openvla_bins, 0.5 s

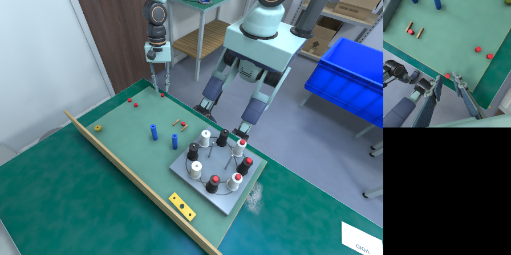R -134 -183 781, -3 74 67, -99 6 -11, 30. Base. Camera 589, 6 -59 -80

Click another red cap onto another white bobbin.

128 130 131 128 128 128 56 128 128 128
